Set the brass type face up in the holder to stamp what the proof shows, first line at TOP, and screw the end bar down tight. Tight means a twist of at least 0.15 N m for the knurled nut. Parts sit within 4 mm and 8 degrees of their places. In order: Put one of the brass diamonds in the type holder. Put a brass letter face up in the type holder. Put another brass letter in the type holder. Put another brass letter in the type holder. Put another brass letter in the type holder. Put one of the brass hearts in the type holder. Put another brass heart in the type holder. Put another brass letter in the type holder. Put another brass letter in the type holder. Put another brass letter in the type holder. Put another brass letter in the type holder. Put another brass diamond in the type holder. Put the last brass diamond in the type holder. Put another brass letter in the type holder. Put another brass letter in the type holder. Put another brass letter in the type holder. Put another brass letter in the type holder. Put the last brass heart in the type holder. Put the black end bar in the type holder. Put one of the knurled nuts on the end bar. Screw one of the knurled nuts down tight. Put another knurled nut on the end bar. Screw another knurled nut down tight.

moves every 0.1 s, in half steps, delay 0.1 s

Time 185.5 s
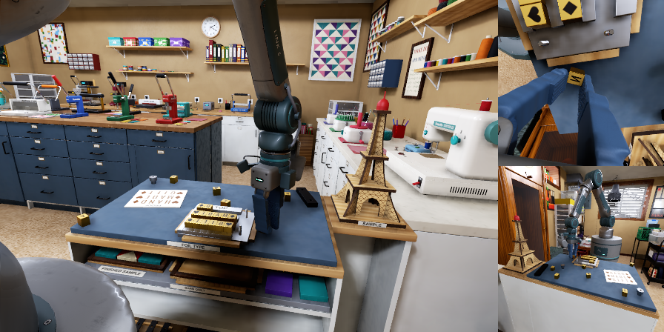C518 R513577384500600500556500583021e483434341

R480446509498492501500
R460452520497484502500
R439466535494476502500
R423482543494470501500
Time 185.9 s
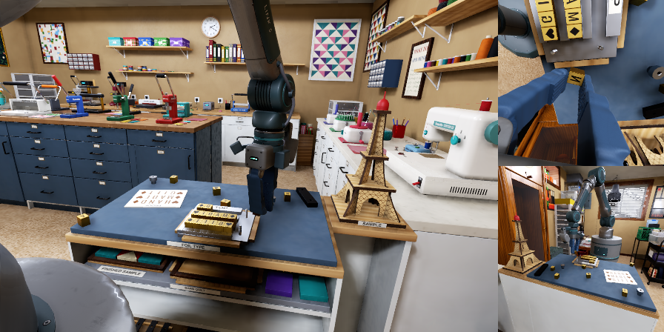C518 R508567387499600498549502587021e477429337

R415492550493466504500
R415496545493466503500
R428504540494472502500
R440512531495478504500
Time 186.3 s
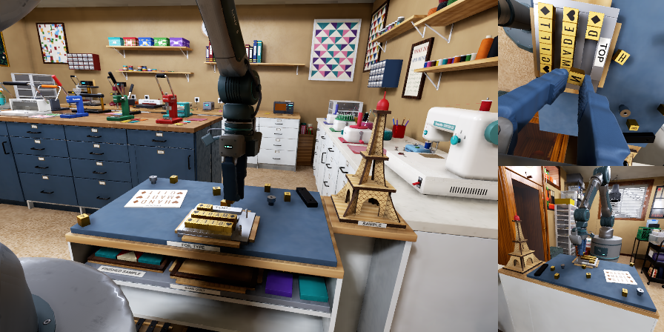C518 R491566398499600492527508596021e468429343

R460518523497484503500
R474518514498488502500
R489510504
R496502501
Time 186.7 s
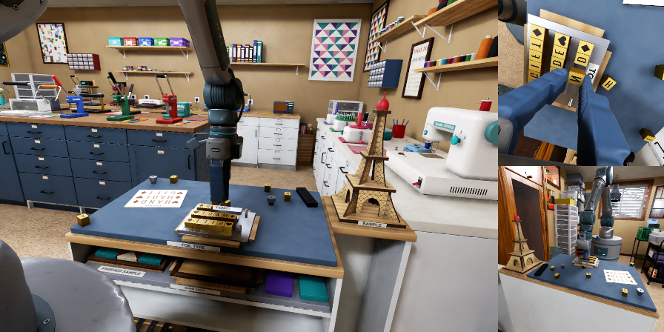C518 R483570402498599489516511598021e464433349

hold
hold
R500512498
R500524498
R500524500
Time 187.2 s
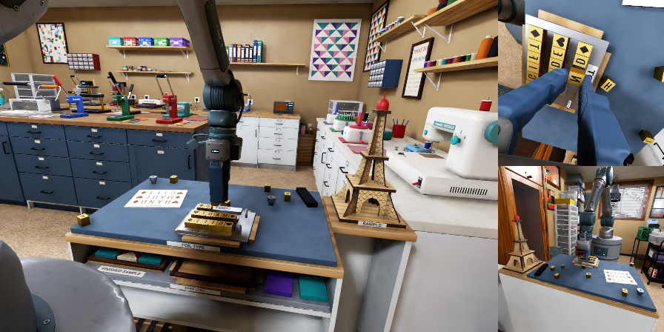C518 R483571402498599490516510598021e464434350

R500514500
R500506498502500500500
R498502498504500499500
R496500501506500499500
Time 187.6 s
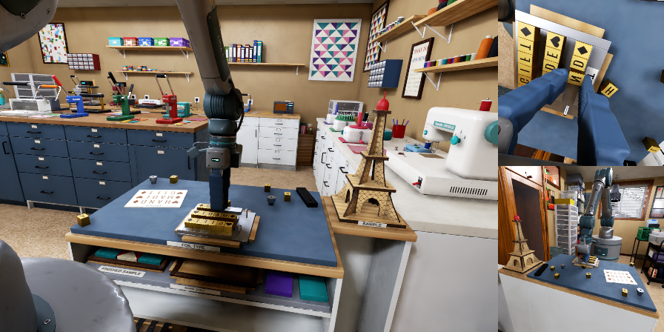C518 R483576402498599490516510598021e465436352

R496502501506500499500
hold
R498498498502500500500
hold
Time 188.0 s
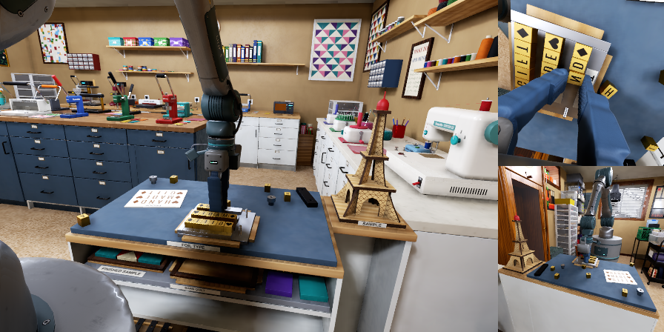C518 R482576402499600493516507599021e465436352

hold
R498498498500500500503
hold
hold
hold
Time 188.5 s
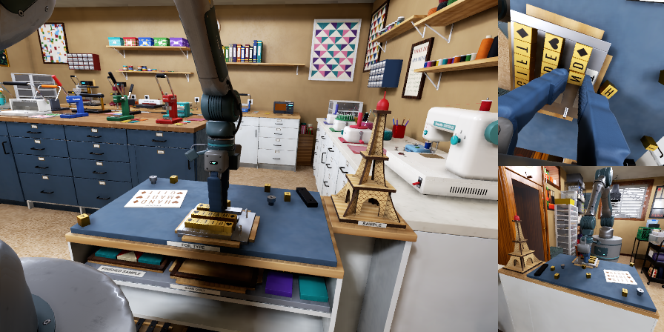C518 R482576402499600494516506599024e465435352

hold
hold
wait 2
R500486500
R500474500
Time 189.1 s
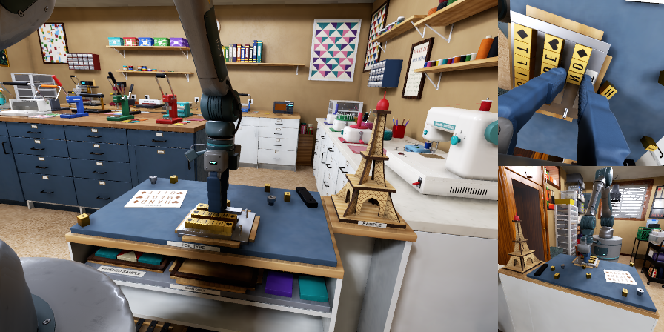C518 R482576402499600494516506599024e464435352

R500460498
R497456496500496500505
R487468496500480500500
R473488492500458500500
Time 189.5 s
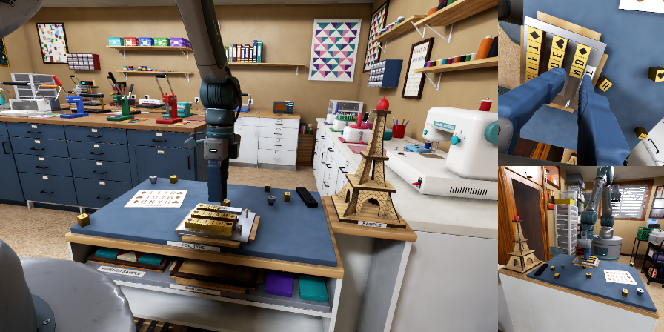C518 R482569403499600494513506599029e463432348

R457498488500430498500
R444498484502410498500
R436498484502402500500
R436498484501400503500
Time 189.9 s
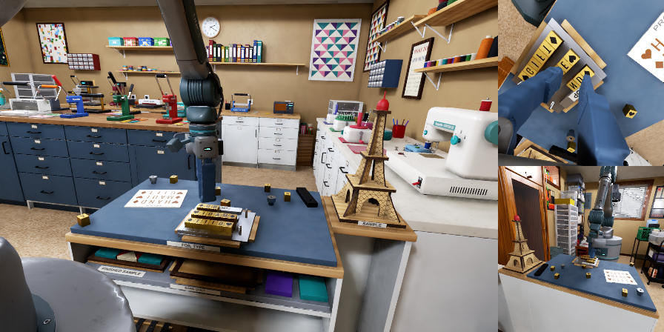C518 R472568400503600495459505591029e457429346

R438498484499400502500
R437498481500400500500
R435498483501400502500
R437498484499402503500
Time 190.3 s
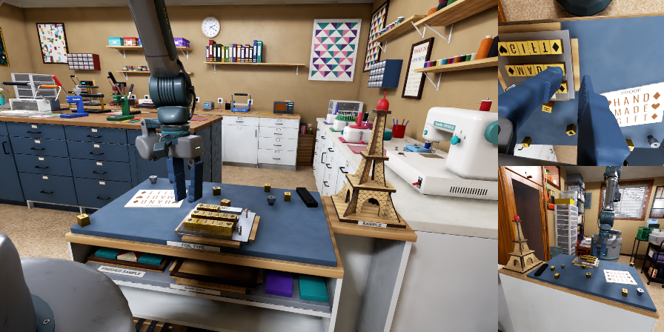C518 R458568397505600499408505539029e449426344

R438498484499402503500
R437498484500400502500
R435496482500400502500
R437498482498400501500
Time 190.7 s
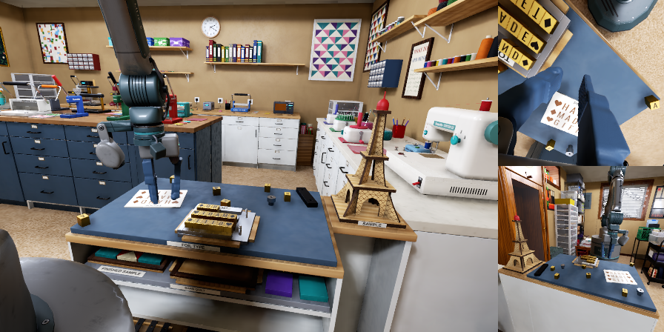C518 R445568394504600502406504466029e443423342

R437498484497400501500
R436498483499400502500
R435498481499400501500
R438498481498400501500
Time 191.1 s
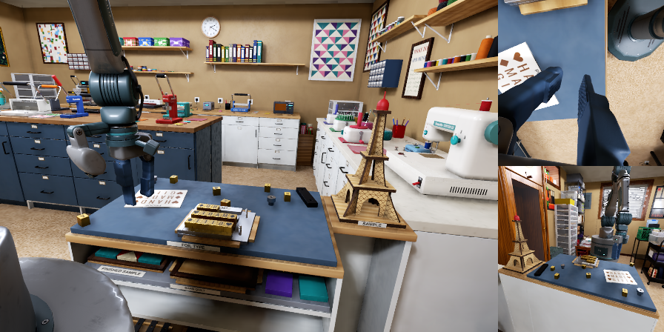C518 R430568391502600502454503411029e436422340

R439500482498400501500
R437502482498400500500
R438504481498400500500
R438506483498404500500
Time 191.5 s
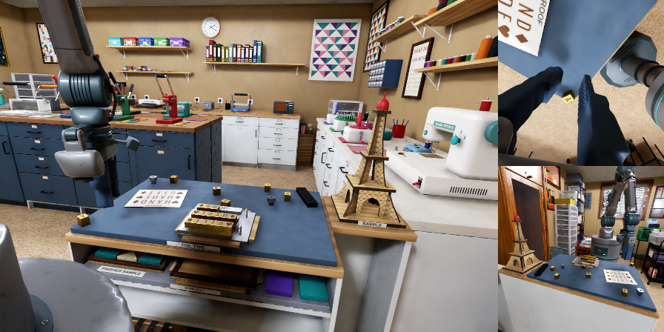C518 R417569387500600501527501404029e429422339

R446508484498416499500
R457508486500430500500
R472510490499450502500
R482510493499470501500
